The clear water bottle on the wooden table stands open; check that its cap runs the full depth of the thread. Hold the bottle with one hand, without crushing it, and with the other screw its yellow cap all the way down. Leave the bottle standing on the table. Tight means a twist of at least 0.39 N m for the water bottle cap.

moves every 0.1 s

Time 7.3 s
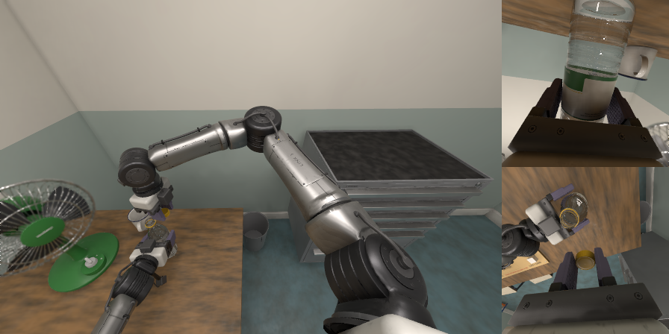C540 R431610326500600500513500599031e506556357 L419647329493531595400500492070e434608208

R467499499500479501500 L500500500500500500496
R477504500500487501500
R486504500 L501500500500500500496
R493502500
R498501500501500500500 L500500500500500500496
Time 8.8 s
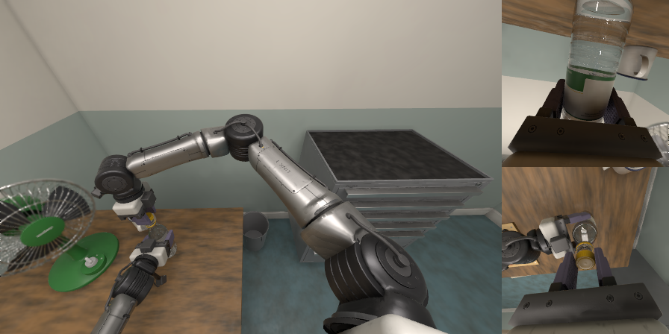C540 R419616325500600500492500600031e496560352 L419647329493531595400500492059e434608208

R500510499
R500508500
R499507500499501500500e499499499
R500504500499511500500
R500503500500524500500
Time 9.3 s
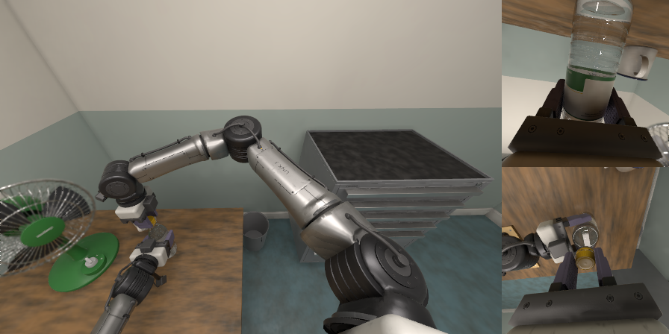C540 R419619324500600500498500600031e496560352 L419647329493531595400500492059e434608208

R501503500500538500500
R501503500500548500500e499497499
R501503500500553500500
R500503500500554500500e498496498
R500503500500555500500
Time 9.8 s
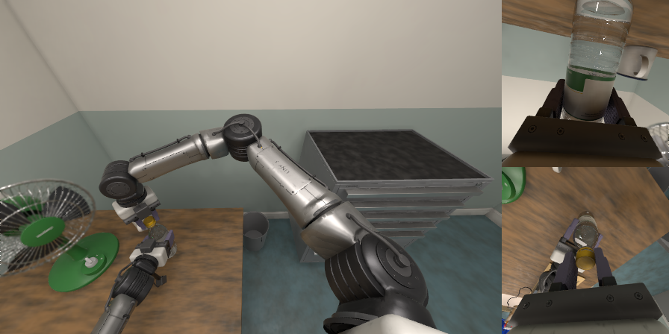C540 R419619325500600500574500567031e496559351 L419647329493531595400500492059e434608208

R501503500500555500500e499494498
R501503499500554500500
R500503499500555500500
R500503499500555500500e498496498
R500503500500554500500
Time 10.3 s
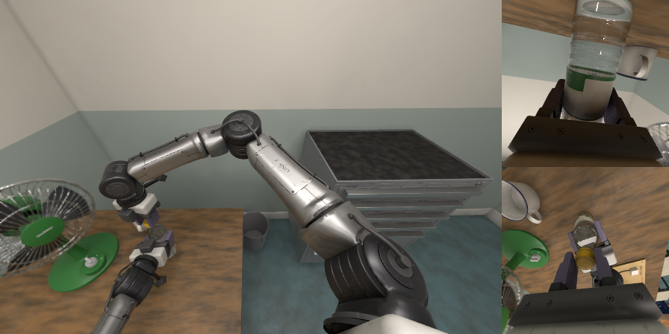C540 R419620325500600500596500473031e495556350 L419647329493531595400500492059e434608208

R500503500499554500500e500494498
R500503500499555500500
R500503499500554500500e498494497
R500503499500554500500
R500503499500555500500e499494497
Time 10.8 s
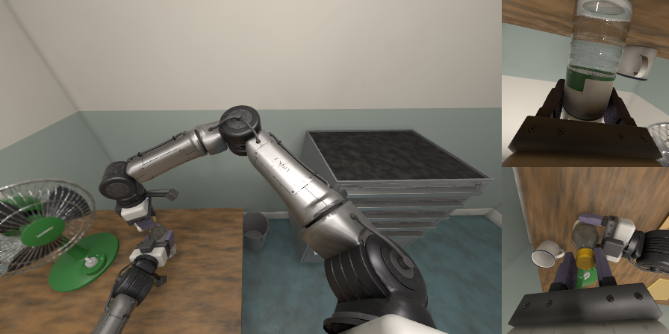C540 R420620324500600500530500405031e495553349 L419647329493531595400500492059e434608208

R500503500499554500500
R500503499499554500500
R500503500500555500500e500503501
R499503499500555500500
R499503500500554500500
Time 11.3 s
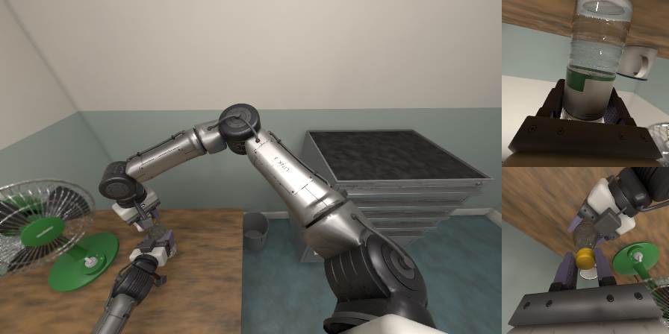C540 R420620324501600500436501423031e494552348 L419647329493531595400500492059e434608208

R500503500500554501500e500502501
R500503500500553501500
R500503500500548501500
R500503501500542500500
R500503500499534500500 L501501499500500500506
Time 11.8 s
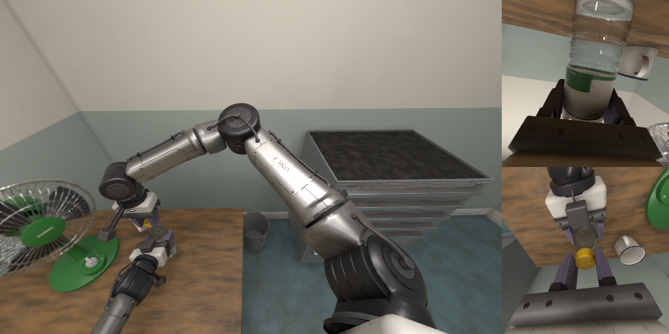C540 R420620324500600500400500500031e494551348 L419647329494531595400500493058e434607208

R500503500500527501500e501505502
R500503500500517501500
hold
hold
R500503500500503500500
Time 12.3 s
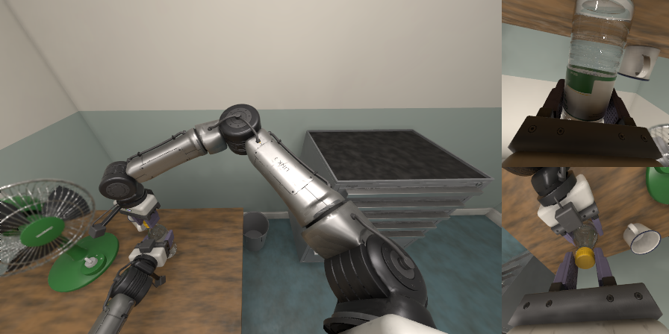C540 R420620324500600500403500524030e495552349 L419646329495531595400500494058e433606208

hold
hold
R500503500500503500514 L500501500500497500518
hold
hold
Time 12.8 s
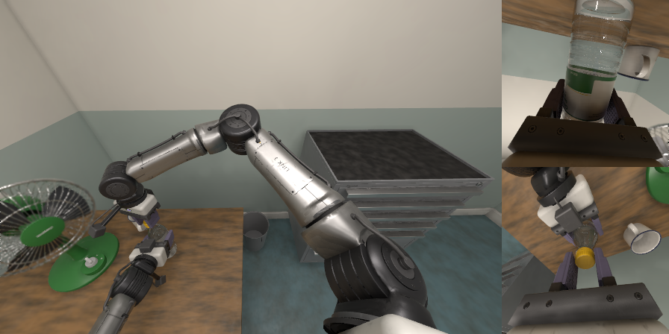C540 R419620324500600500403500524032e495552349 L419646329494531595400500494060e433607208

hold
hold
hold
R500494500500500500505 L500499492500500500512
R500485500 L502497478
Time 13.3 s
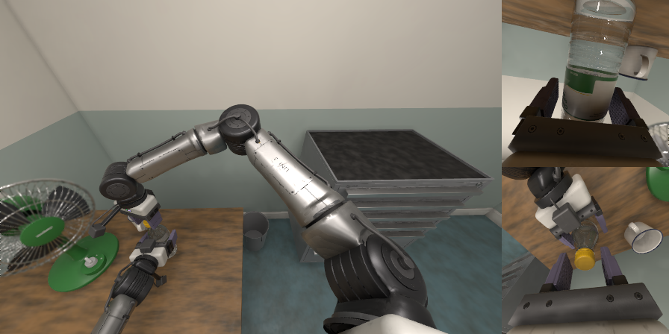C540 R419620325500600500403500526049e495552349 L420646328493531595400500492085e433608206

R500476499500500500508 L502496464500500500509
R500470499 L502495456
R500469500500500500503 L503495456
R500472500 L503495461
R500479500 L502496470
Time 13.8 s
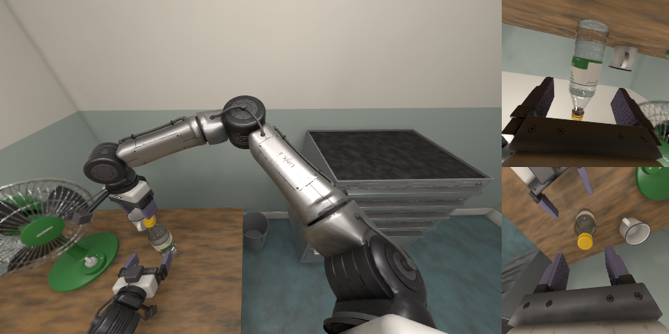C540 R420605324500600500403500526060e497546348 L421644307492531595400500492094e426613183

R500486500 L502498480
R500492501 L501499489500500500500
L501499496
hold
hold
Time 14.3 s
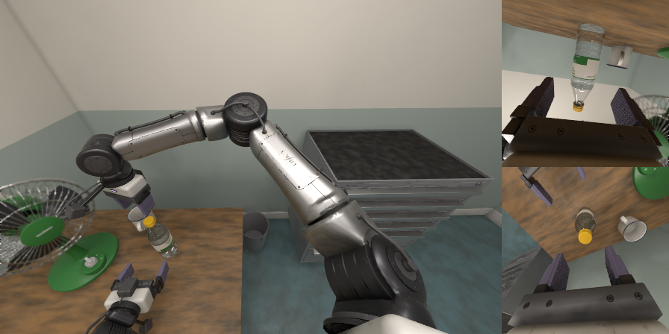C540 R420601325500600500403500526060e497545348 L422643301492531595400500492094e425614176

hold
hold
hold
hold
hold
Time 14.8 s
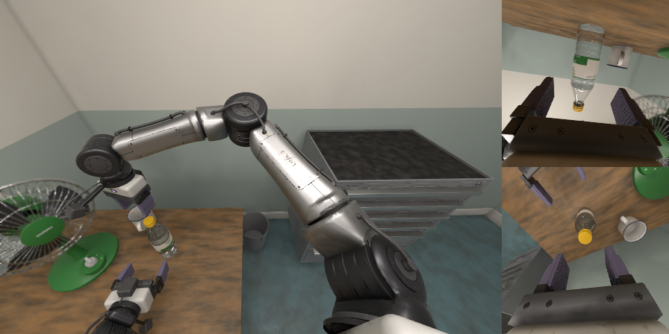C540 R419601325500600500403500526060e497545348 L422643301493531595400500492094e425614176

hold
hold
hold
hold
hold
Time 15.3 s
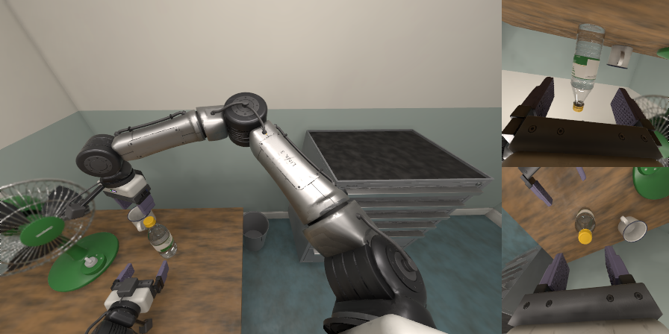C540 R419601324500600500403500526060e497545348 L422643301493531595400500492094e425614176

done
